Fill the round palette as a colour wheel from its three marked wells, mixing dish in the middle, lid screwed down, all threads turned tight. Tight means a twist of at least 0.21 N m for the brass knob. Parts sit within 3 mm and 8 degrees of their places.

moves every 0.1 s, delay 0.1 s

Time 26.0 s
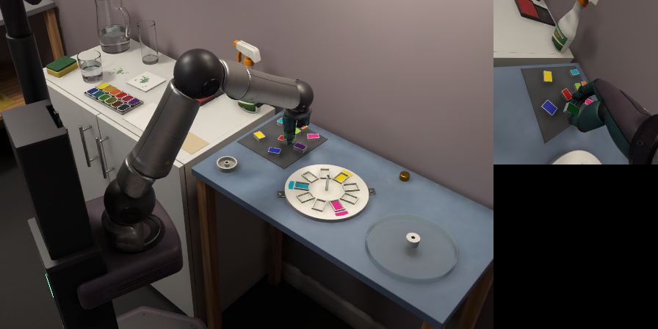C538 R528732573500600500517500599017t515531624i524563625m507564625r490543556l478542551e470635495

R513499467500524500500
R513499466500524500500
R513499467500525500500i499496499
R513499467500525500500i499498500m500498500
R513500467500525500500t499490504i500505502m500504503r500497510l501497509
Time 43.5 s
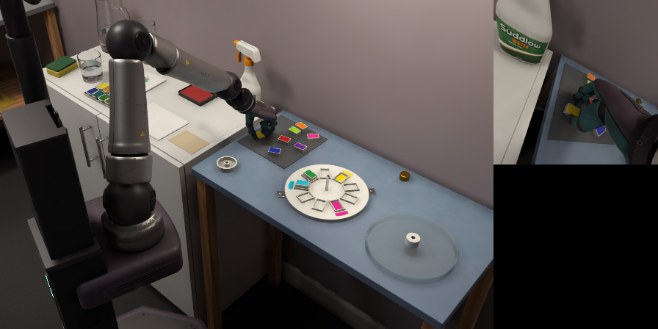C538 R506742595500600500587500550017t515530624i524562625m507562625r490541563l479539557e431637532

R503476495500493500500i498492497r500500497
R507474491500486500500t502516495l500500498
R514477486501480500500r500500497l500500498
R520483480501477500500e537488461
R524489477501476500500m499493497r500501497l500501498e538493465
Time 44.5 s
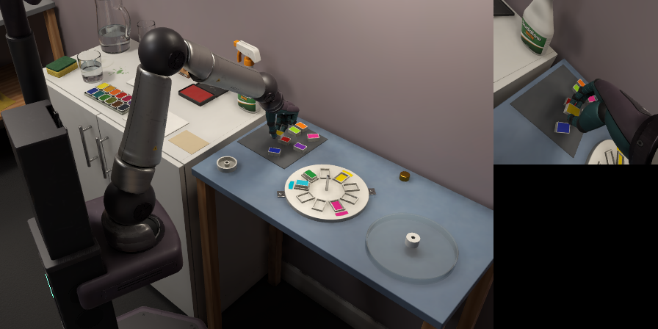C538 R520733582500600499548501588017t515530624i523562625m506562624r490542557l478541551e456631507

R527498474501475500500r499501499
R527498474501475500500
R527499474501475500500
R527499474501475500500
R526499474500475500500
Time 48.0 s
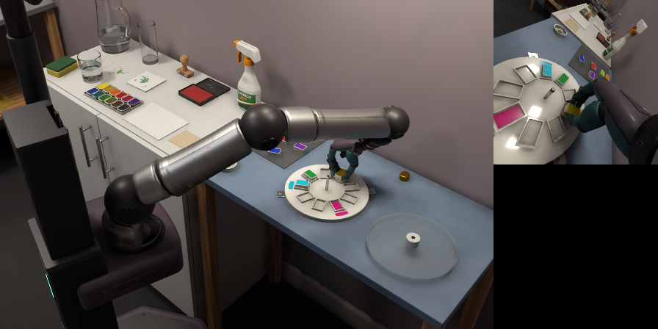C538 R560740545500600500428500569017t515530624i523562625m506562624r490543556l478542551e504668495

Rt500499500i500501500m500501500
R499494500t500497500i500503500m500503500
R498486501500501500500t500497499i500504500m500505500
R496478508500505500500t500498500
R494475516500509500500t500497500i500504500m500504500r500498502l500499501
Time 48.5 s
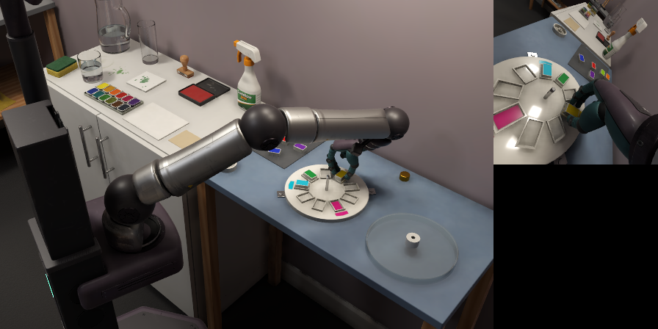C538 R560738545500600500428500570024t515526624i524565625m506566624r490543556l478542551e503667495

R490481529500514500500m500503501r500498506l501498505
R487489540500517500500i500503500r500500505l500499504
R484496549500520500500r500500503l500500504
R483498554500522500500r500500502l501499504
R482499556500523500500r500500502l501499504
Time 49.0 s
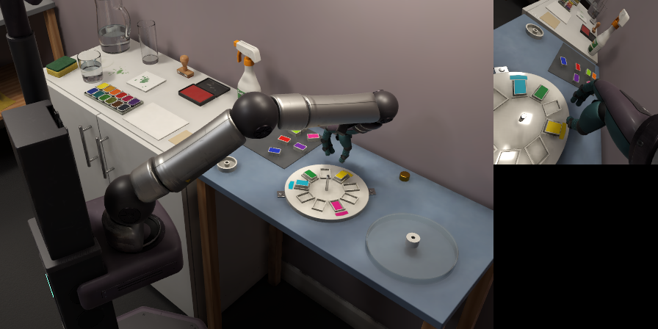C538 R556732560499600500445500584031t515524624i524570625m506570625r490541561l478540556e498660499

R482499556500523499500r500500502
R482499556501523499500r500500502
R483500554501522499500r500500502
R484505550501521500500
R486511543500519500500r500499501
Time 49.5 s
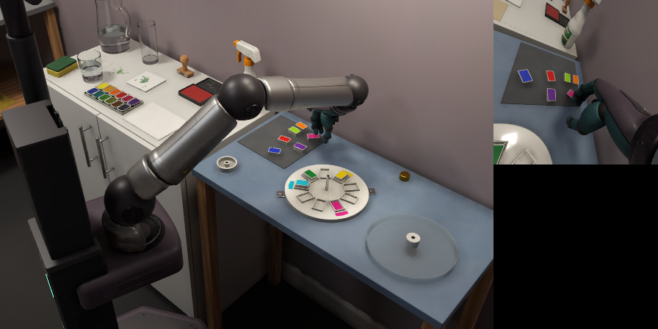C538 R549733583500600500475500597031t515524624i524570625m506570625r490541565l479539559e491654508

R490516529500515500500r500499501
R494517517501510499500
R498513506
hold
hold
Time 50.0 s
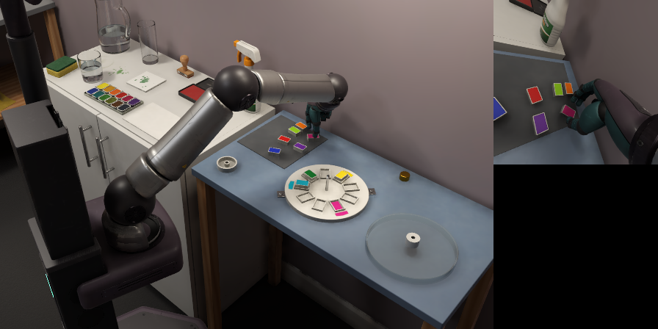C538 R546739593500600500492500600031t515524624i524570625m506570625r490540566l479539559e490654512

R499499499500500500500
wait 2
R500506499
R500512499
R500512499
R499508499t500504500i500496500m500495500
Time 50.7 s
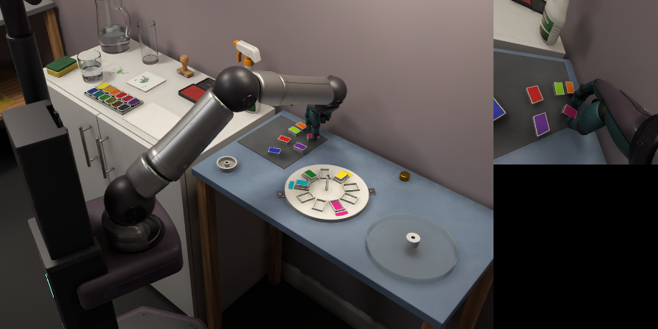C538 R546741593500600500492500600031t515524624i524570625m506570625r490540566l479539559e491655512

Ri500491500
R499502499i500494500m500495500
Rt500503500i500496500m500495500
Rt500503500i500501500
Rt500501500i500499500m500499500
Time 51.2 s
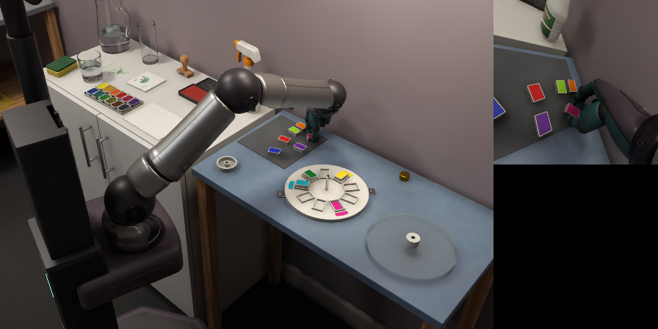C538 R546743594500600500492500600020t515528624i524563625m507563626r490540566l479539559e491656512

R500498499t501507498i499496499m500497498r500500499l500500499
R500492499t502514496i499493498m499494497r500500497l501500497
R500482499500501500500t502516495i499493498m499493497
R499468499500507500500i499492498m499492497r500500497l501501497
R499456497500513500500t501515496m500492497r500500497
R500452488500518500500l500500498
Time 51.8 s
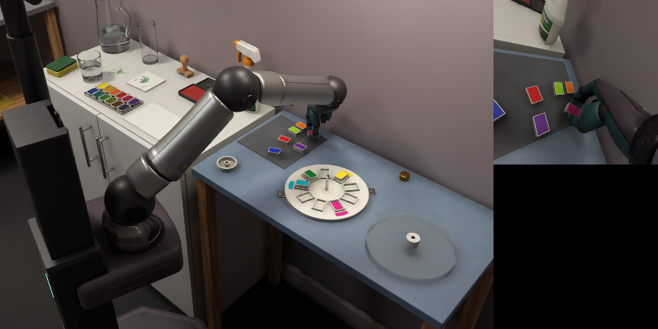C538 R546737593500600500496500600017t515530624i523562625m506562625r490540562l479540556e487651511

R501456477500520500500r500500497l500500498
R504470462500522500500
R505483451500522500500r500501497l500501498
R506493443500523500500
R506498440500524500500
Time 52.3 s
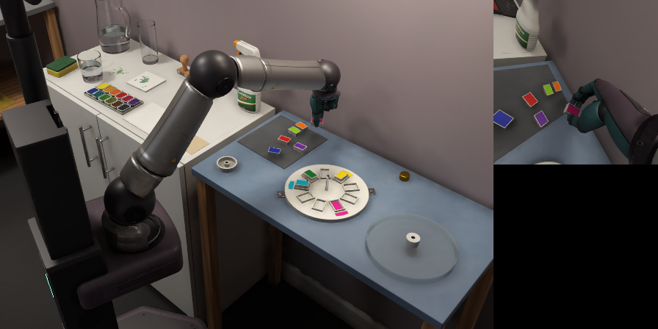C538 R547723581500600500526500597017t515530624i523562625m506562625r490540558l478540553e475639504

R506499439500524500500r500501499l500501499
R506499439500524500500
R506499438500524500500
R506500438500524500500r500501499
R506500438499524500500
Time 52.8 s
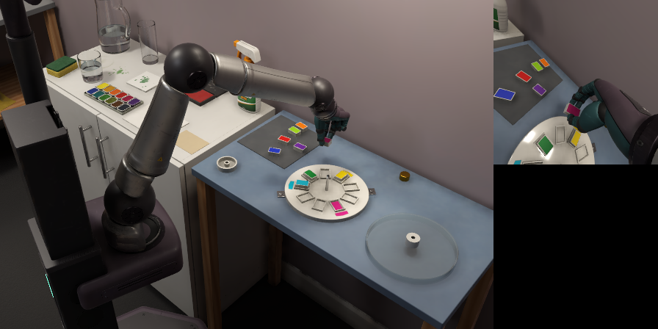C538 R550723556500600501557499582017t515530624i523562625m506562625r490542557l478542552e464632496

R506499439499524500500
R506499439499523500500
R506500439500523500500
R506504441500523500500
R505511447500523500500
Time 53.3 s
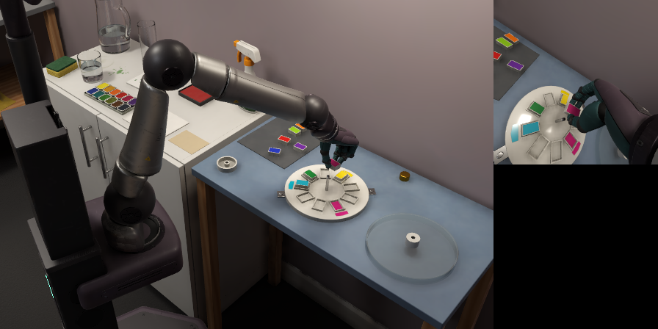C538 R553723530500600500582500558017t515530624i523562625m506562625r490542556l478542551e456629493

R503524460499522500500
R502535474499520500500
R500536487499515500500
R500529495500510499500
R499517498500506499500
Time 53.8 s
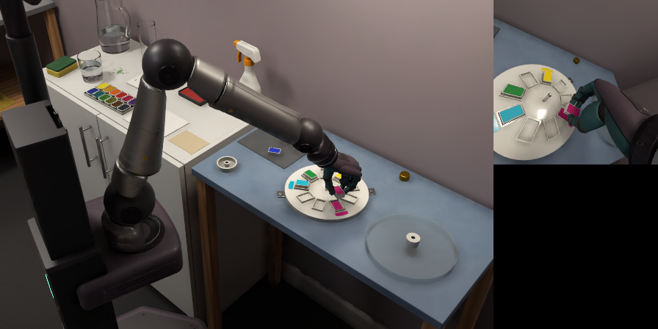C538 R554734517499600500595500533017t515530624i523562625m506562625r490542556l478542551e459630495

hold
hold
hold
hold
R500505500t500515496m500493498r499501499l500500499
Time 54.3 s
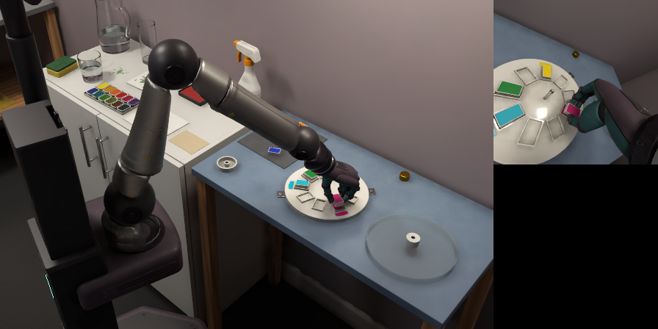C538 R554737517500600500596500529017t515530624i523562625m506562625r490542556l478542551e460631496

R501510500
R501511499
R500507499t501511497i499494498m499494498
R499503499t500504499i500498499m500498499
R499502499t500499500i500501500m500501500
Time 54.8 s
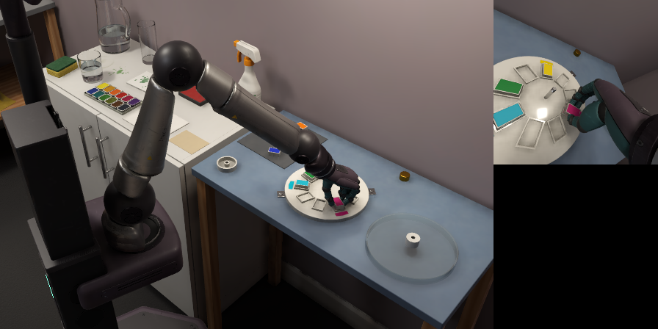C538 R554740517501600500596499529018t514529624i523562625m507562625r489543556l478542551e462631495

R499495499t500497500i500504500m500504500
R499485500t500496500i500505501m500506501
R498469502500495500500i500504500
R494458506500489500500i500504500m500504500r500500503l501498502e477491495
R487460517500484500500i500503500m500503500r500499504l501498505
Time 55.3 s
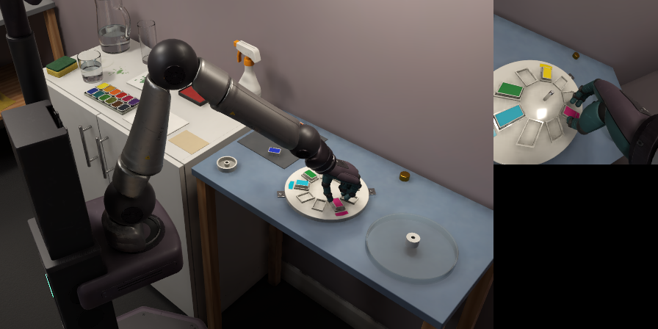C538 R554732518500600500594500534028t514525624i524567625m507568625r489543556l478541551e457630495

R479470530500482500500t501499500r501498507l501499504
R471483544500480500500r500499504l501499506
R465492552500478500500
R462497556500477500500r500500502l500500504
R460499558500477501500r500500502
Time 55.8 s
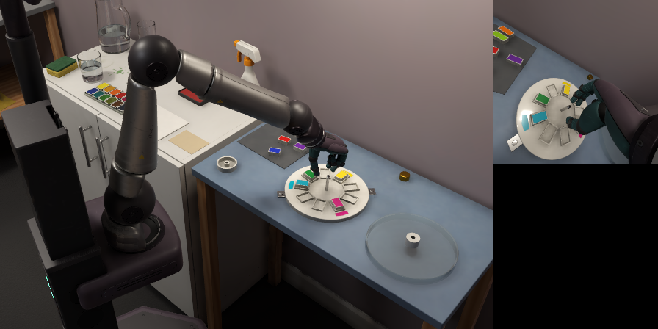C538 R543725535501600500580500559031t515524624i524569626m507570625r490541563l479539559e450627494

R460499559501477501500r500500502
R460499559501477500500r500500502
R460499558501476500500
R460500558500476500500r500499501
R463502555500478500500
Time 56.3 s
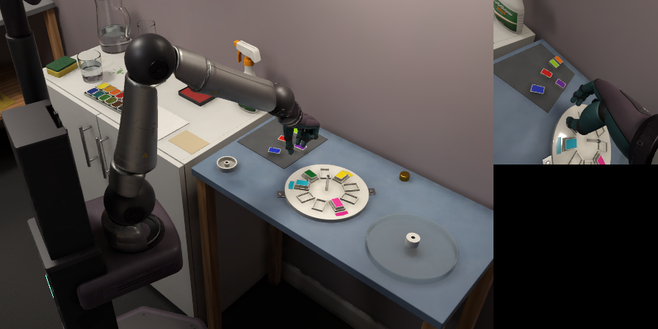C538 R526725560500600500556500583031t515524624i524569626m507570625r490541566l478539560e450627495

R467507549500479500500
R474521537501481500500
R482533525501482501500
R490536513501486501500
R496530505501491500500
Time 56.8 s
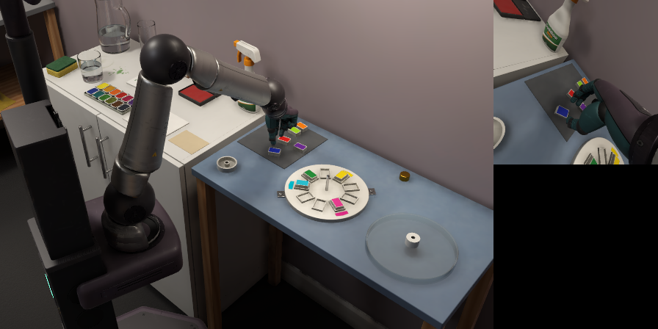C538 R516734576500600500531500595031t515524624i524569626m507570625r490540566l478539560e459631499

R498519500501495500500
R499509499
hold
hold
hold
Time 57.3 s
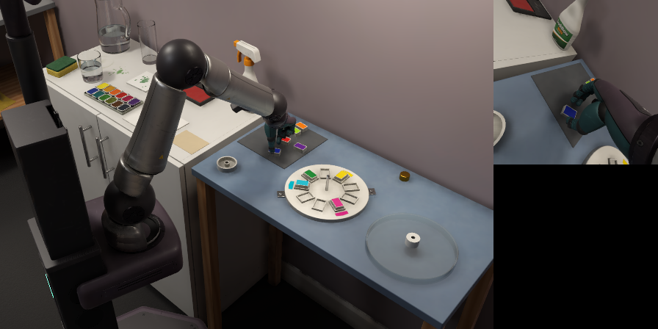C538 R516739576500600500527500596031t515524624i524569626m507570625r490540566l478539560e463632499

hold
hold
hold
R500499498
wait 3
R500507499
R500513499
R500513499
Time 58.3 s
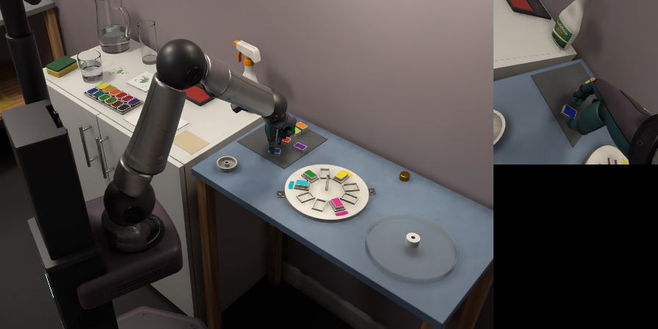C538 R516740576500600500527500596031t515524624i524569626m507570625r490540566l478539560e465633499

R500508499t500504500i500494500m500495500
hold
Rt500504500i500494500m500494500
R500500500t500504500i500496500m500494500
Rt500504500
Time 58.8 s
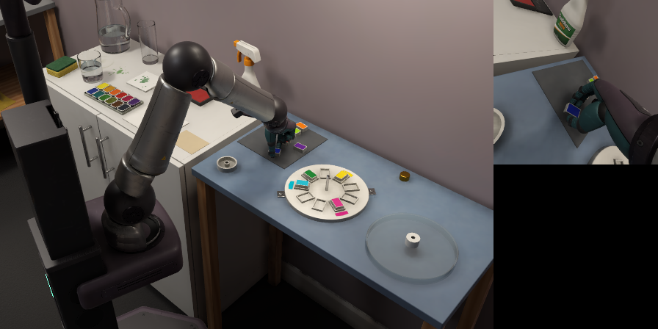C538 R516743576500600500527500596021t515528624i524563626m507564626r490540566l478539560e466634499

Rt500502499i500498499m499499499
R500499499t501508498i499495498m499497498r500500499l501500498
R500493499t501515496i499493498m499494497r500500497
R500484497500499500500t501517495i499492498m500493497l501500497
R502473491500495500500i499491497m500492497r500500497
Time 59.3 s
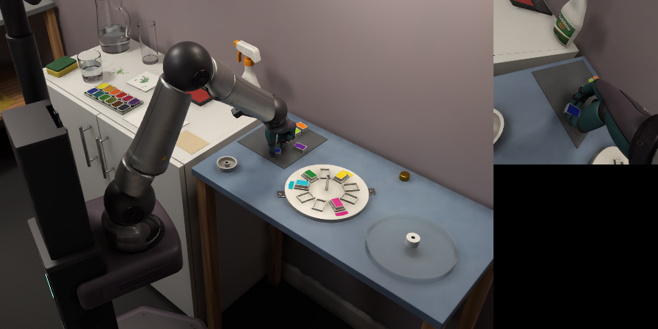C538 R516742576500600500527500596018t515529624i524562625m506562625r490540564l479539558e465633499

R505468482500489500500t501516495i499490497r500500497l501500498
R511474468500484500500l500500498
R515484457500481500500t502516495r500500497l500500498
R518493448500479500500e509503481
R520497443500478500500i498491497r500501497l500501498
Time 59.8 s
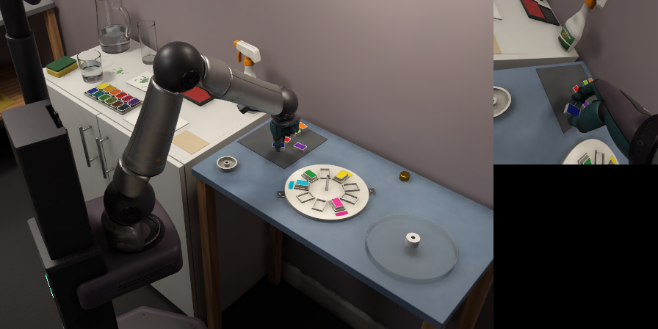C538 R520733565500600500509500600017t515530624i524561625m507562625r490540560l479540555e464632492

R521499441500477500500
R521499440500477500500
R521500440500477501500r500501498l500501498
R520500442500477501500
R518503446500479500500
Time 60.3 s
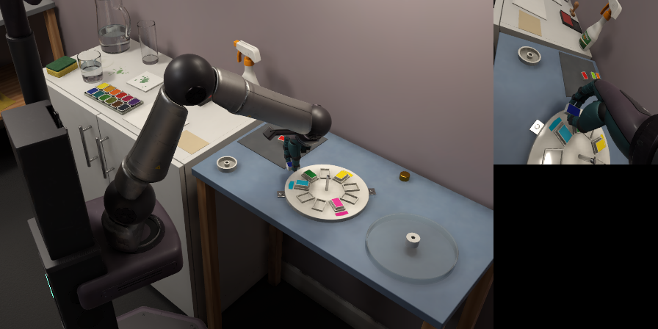C538 R529732541500600500476500597017t515530624i524561625m507562625r490541557l478541552e471635484

R516507454500481500500r499502499
R511512467500486500500
R507515480499491500500
R502512490
hold
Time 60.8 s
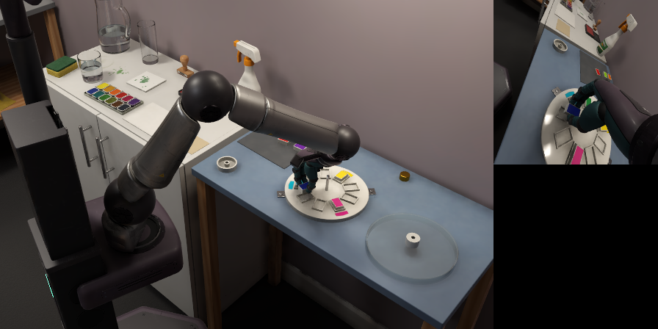C538 R534736526500600500455500589017t515530624i524561625m507562625r490543556l478541551e478640480

hold
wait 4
R499499501
hold
hold
hold
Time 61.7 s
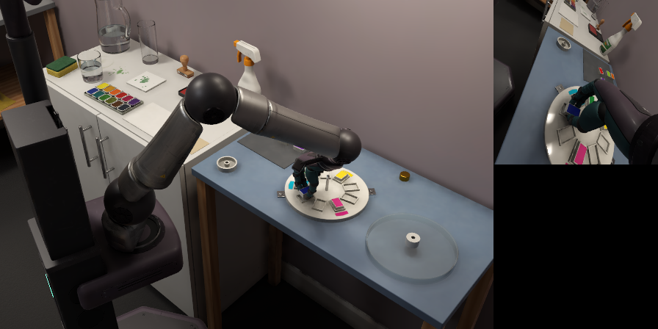C538 R534737525500600500455500589017t515530624i524561625m507562625r490543556l478541551e478640480

R499505500
R499510500500501500500
R499510500
R499507500t502512497i499493498m500494498
R499503500501501500500t501504499i499498499m500498499
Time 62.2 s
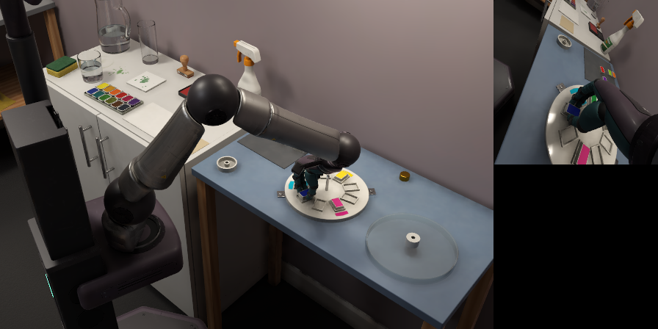C538 R534740526500600500455500590017t515529624i524561625m507562625r490543556l478541551e480641480

R499501500t500499500i500501500m500501500
R499494500t499497500i500503500m500504501
R499485502t499500500i500501500m500502501
R499477511500499500500t499499500i500502500m500503500
R498476523500497500500t500492500i500511500m500510500r500498502l500499501
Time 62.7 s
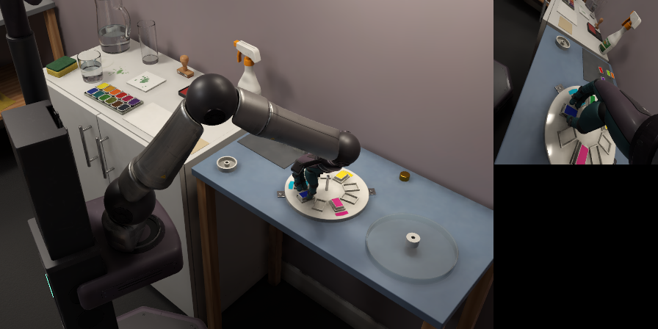C538 R534737527500600501456499590022t515527624i524563625m507564625r490543556l478541551e478640480

R498482540500495500500t500491500i500512500m500511500r500499504l501497503
R498490554499494500500m500509500r500498507l501498505
R498496564500493500500i500504500l501499503
R497499570500492500500r500500504l500500502
R497499573500492500500r500500502l500500502
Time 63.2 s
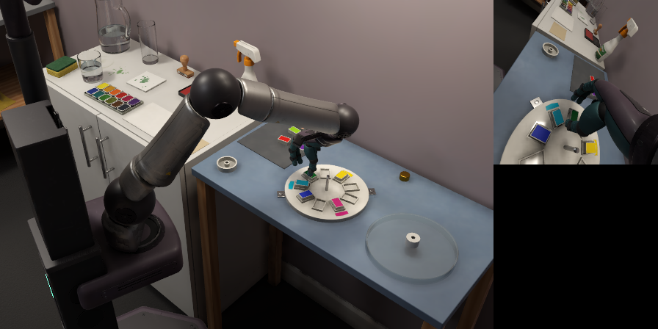C538 R534732548500600500448500586043t515518624i524576625m507576625r490541563l478539556e482643488

R497500574500493500500r500500502
R497500574500493500500r500500502l501500502
R496499573501493500500l501500502e517524544
R496499572501492499500r500499501
R497500571501493499500l500500501
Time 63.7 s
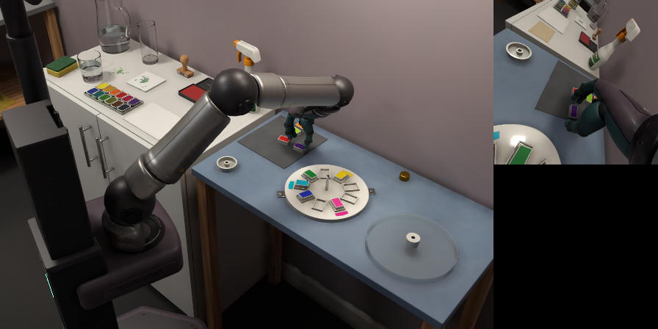C538 R533732579499600500439500579043t515518624i524576625m507576625r490541566l479539559e490652505

R497504565500493499500
R498510555500494500500
R498516538
R499519522501497500500
R499514509
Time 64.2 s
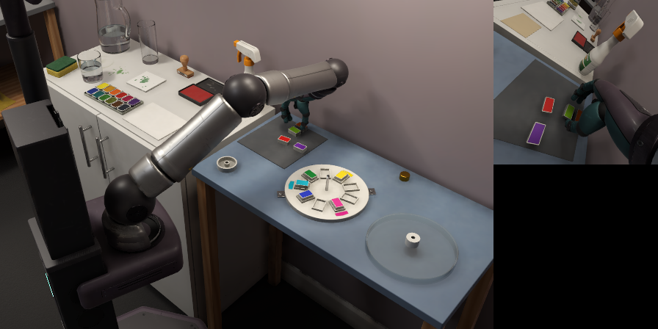C538 R532737601499600499433500574043t515518624i524576625m507576625r490540566l478539559e495665521

R500507503
hold
hold
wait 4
R500499497
hold
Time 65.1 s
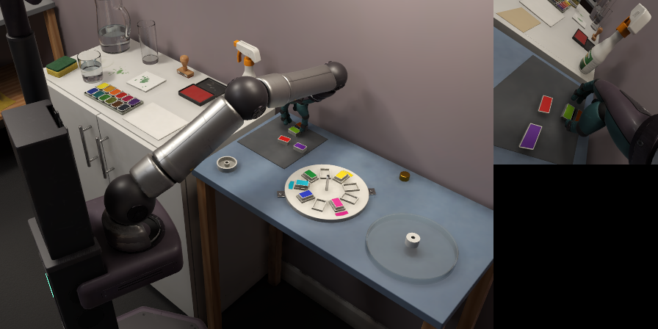C538 R532739602500600500432500574043t515518624i524576625m507576625r490540566l478539559e495666521

hold
hold
hold
R499506499
R499512499
R499512499
